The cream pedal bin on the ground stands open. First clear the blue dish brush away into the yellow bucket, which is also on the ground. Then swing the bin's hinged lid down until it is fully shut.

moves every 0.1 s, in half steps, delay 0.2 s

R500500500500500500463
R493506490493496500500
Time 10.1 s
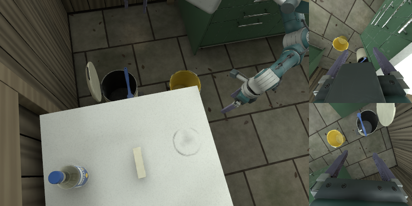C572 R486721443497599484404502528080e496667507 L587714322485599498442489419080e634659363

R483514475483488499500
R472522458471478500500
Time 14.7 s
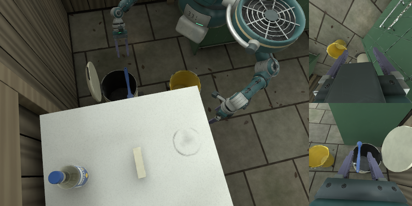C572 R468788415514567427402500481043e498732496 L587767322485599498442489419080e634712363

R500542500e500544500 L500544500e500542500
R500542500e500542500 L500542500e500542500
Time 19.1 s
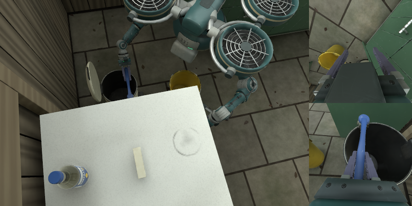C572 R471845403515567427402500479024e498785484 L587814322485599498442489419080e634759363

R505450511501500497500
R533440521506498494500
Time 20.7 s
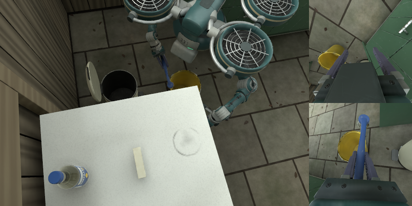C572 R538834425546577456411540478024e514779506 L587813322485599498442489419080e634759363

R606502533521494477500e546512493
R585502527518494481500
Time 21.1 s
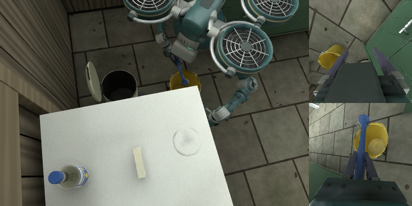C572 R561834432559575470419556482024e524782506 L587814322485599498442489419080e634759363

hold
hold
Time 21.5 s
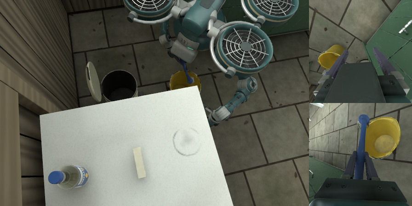C572 R567834434563573474422561484024e528783505 L587813322485599498442489419080e634759363

R500502500
R500510500e500508500 L500510500e500510500
R500526500e500524500 L500526500e500526500
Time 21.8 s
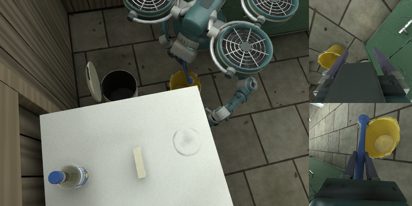C572 R567834434563573474422561484024e528783505 L587813322485599498442489419080e634759363

R500542500e500538500 L500542500e500540500
R500550500e500544500 L500552500e500546500
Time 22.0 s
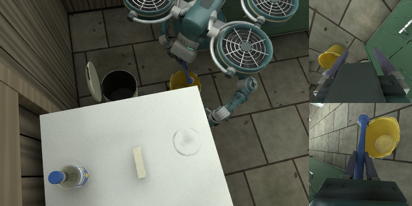C572 R567835434563573474422561484024e528783505 L587814322485599498442489419080e634760363

R500550500e500544500 L500554500e500546500
R500544500e500544500 L500546500e500544500
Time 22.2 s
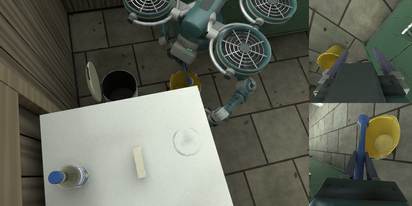C572 R567840434563573474422561484024e528789504 L587820322485599498442489419080e634766363

R500536500e501544502 L500536500e502542499
R500522500e499532503 L500520500e502530499
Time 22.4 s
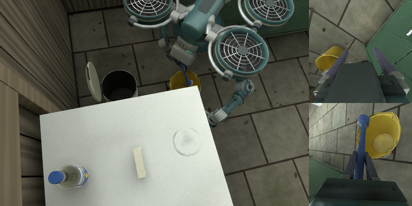C572 R567844434563573474422561484024e528792504 L587824322485599498442489419080e634769363

hold
R500500500
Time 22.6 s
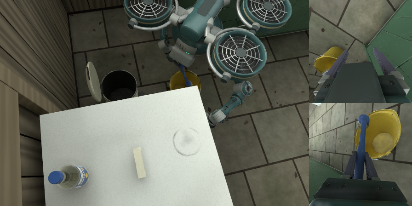C572 R567849434563573474422561484024e528796505 L587828322485599498442489419080e634773363

hold
hold
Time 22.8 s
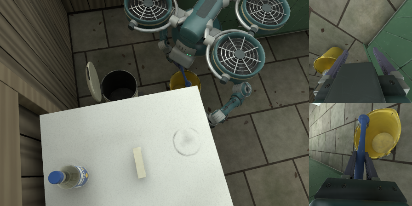C572 R567850434563573474422561484024e528798505 L587829322485599498442489419080e634775363

hold
R507500503500508500500
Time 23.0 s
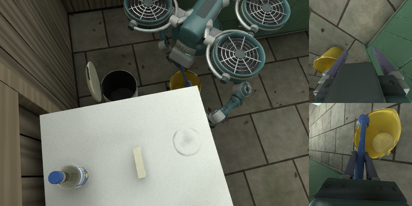C572 R567849434563573474422561484024e528798505 L587829322485599498442489419080e634775363

R514502503500518500500
R522504504500528500500
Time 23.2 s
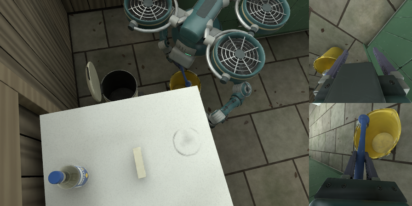C572 R567849434563573474422561484024e528798505 L587829322485599498442489419080e634775363

R526508502504530502500
R524524493513526506500
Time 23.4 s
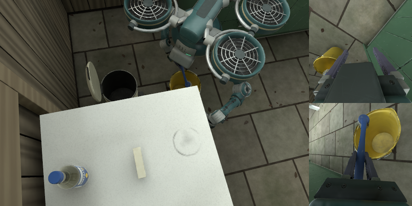C572 R569850434560573469421561491024e531796507 L586829322485599498442489419080e634775363

R520544480523518506500
R515550468526510507500e529544442
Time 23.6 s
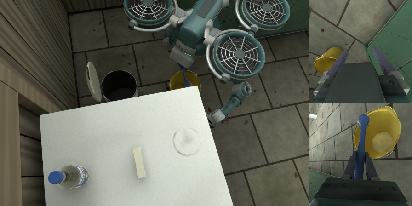C572 R571851435556575464420560501024e536793510 L587829322485599498442489419080e634775363

R511546466528504506500e454566430
R505550471529500507500e421570418
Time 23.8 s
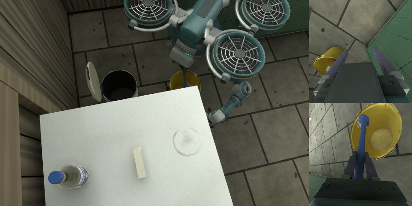C572 R574856432552579468419558511024e542794507 L587829322485599498442489419080e634775363

R498558475533498510500e450556406
R502562470534500508500e493542399
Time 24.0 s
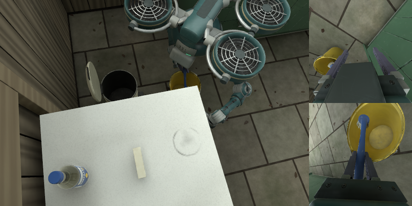C572 R575861429550583476418554517024e540801500 L587829322485599498442489419080e634775363

R510562467536500507500e504530397
R511572473533500507500e492520395
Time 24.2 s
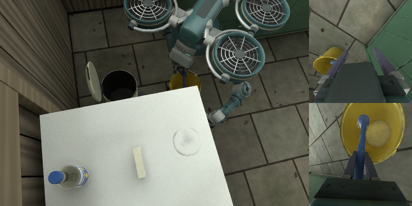C572 R574867426547587487416549523024e534807490 L586829322485599498442489419080e634775363

R507586481530500506500e481512395
R500590493523500506500e480502405
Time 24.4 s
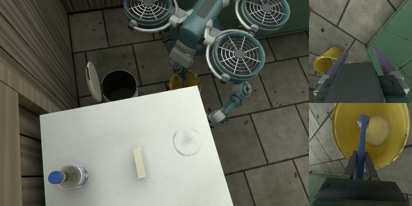C572 R576874423545589499415543529024e535810479 L587829322485599498442489419080e634775363

R496582501515500504500e487496422
R498566504508500502500e494494444
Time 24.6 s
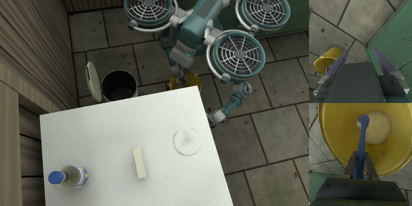C572 R577884421543590508414538533024e533811468 L587829322485599498442489419080e634775363

R498550504e498496461
R498532501501502502500e500496474
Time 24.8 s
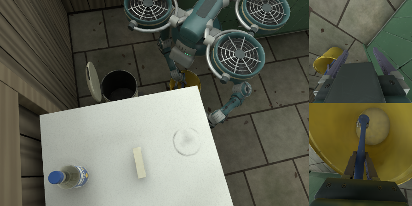C572 R576892421541590513413535535024e531811459 L586829322485599498442489419080e634775363

hold
hold
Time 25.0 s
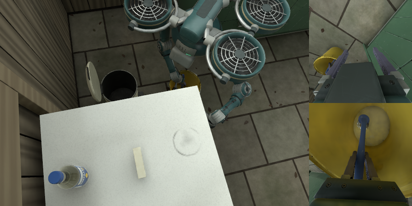C572 R576896421541590514413535535024e531810454 L587829322485599498442489419080e634775363

hold
R499500503
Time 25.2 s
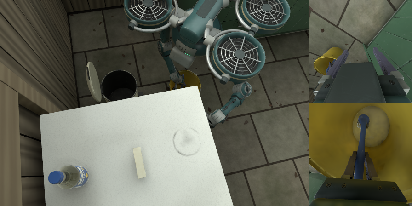C572 R576897421541590513413534536024e531810453 L587829322485599498442489419080e634775363

R501500502500500500518
hold
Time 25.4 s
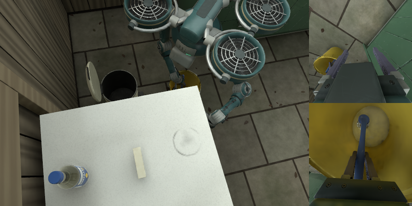C572 R576897421541590513413534536024e531810453 L587829322485599498442489419080e634775363

R500500500
hold
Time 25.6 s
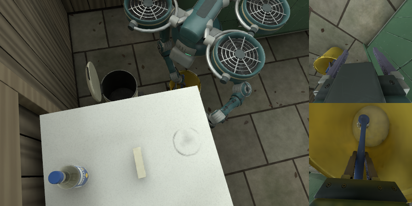C572 R576897421541590513413534536024e531810453 L587829322485599498442489419080e634775363

hold
hold
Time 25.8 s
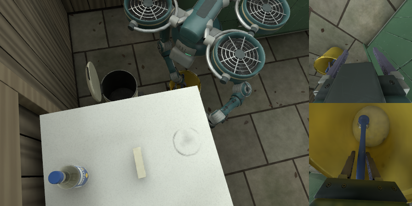C572 R576897421541590513413534536037e531810453 L587829322485599498442489419080e634775363

R496490498
R487470494
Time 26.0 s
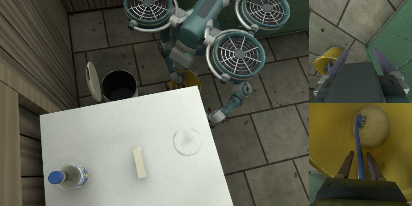C572 R576897421541590513413534536042e531810453 L587829322485599498442489419080e634775363

R476450492
R470440494
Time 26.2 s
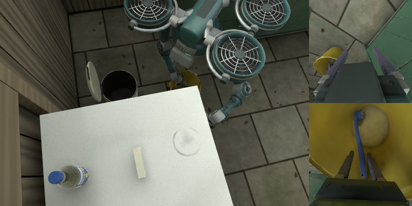C572 R575895421541590513413534536042e531810454 L587829322485599498442489419080e634775363

R470440494
R475448495
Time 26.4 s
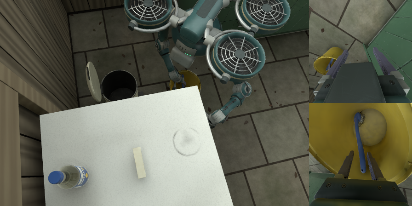C572 R573890420541590513413534536042e527811456 L587829322485599498442489419080e634775363

R484464494
R493484497502498499500
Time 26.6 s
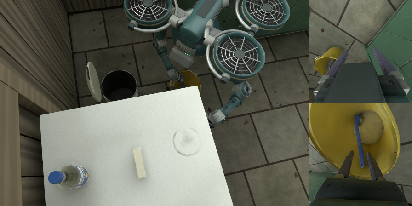C572 R569884419541590513413534536042e524811459 L586829322485599498442489419080e634775363

R500496500
hold
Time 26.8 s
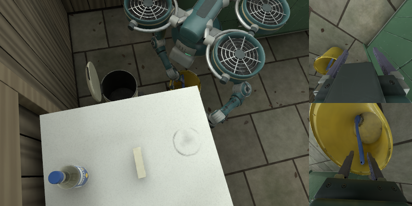C572 R568880419541590514413534536042e521811459 L587829322485599498442489419080e634775363

hold
R488474496500500500528
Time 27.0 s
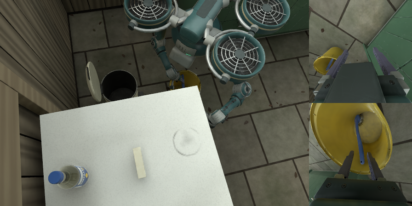C572 R568880419541590514413534536042e521811459 L587829322485599498442489419080e634775363

R475446491
R460424486498500501500
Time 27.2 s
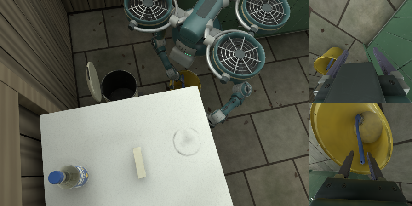C572 R568880419541590514413534536042e521811459 L587829322485599498442489419080e634775363

R446414483497498502500
R428418478492496506500
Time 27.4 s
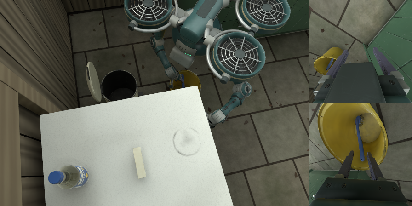C572 R565873418541590514413534535042e519811460 L587829322485599498442489419080e634775363

R412428472488492511500
R402438469484490513500e433474489
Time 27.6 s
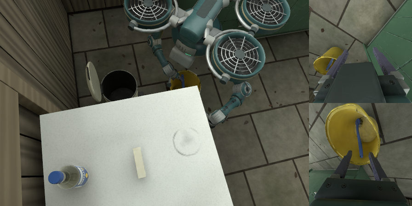C572 R559864416540591512412534534058e514810460 L587829322485599498442489419080e634775363

R400442468484490513500e430468492
R398442469483490514500e436468494
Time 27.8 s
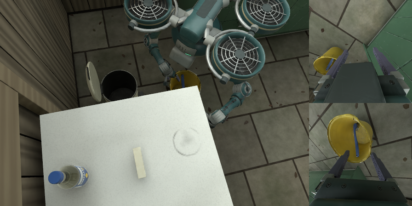C572 R550857413536593508410532530070e509808459 L587829322485599498442489419080e634775363

R400442468483490514500e440466497
R400442468482490512500e433454497
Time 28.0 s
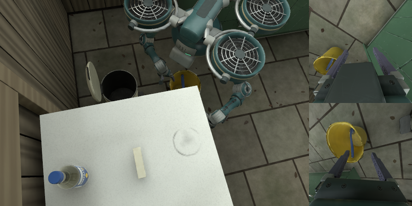C572 R539851410531595504408530525070e501805458 L587829322485599498442489419080e634775363

R400442468482490512500e435450500
R400442468483490514500e446452502
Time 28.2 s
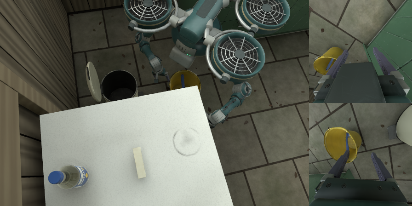C572 R529845406527596498406527520070e495801458 L587829322485599498442489419080e634775363

R401442467483492514500
R401444467481492515500
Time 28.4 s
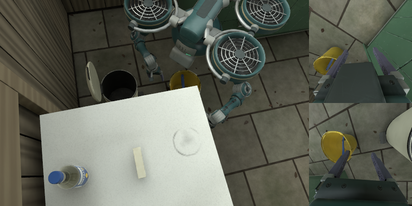C572 R518839403523597493404524515070e488796458 L587829322485599498442489419080e634775363

R402444469480490513500
R400440473481492515500
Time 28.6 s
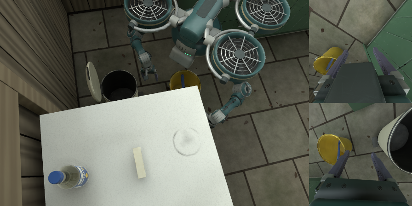C572 R508833400518597487402520511070e484791458 L587829322485599498442489419080e634775363

R401438477481494515500
R401438484481494515500
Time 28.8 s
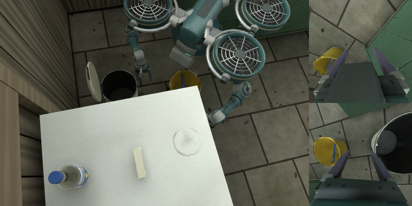C572 R498827396514597480401515505070e480787459 L587829322485599498442489419080e634775363

R402436490480496513500
R402432498479498516500
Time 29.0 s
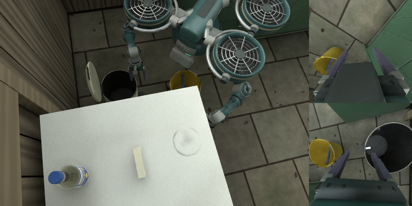C572 R488820394509596474401511503070e477783461 L587829322485599498442489419080e634775363

R403432502479500516500
R403432506479500516500
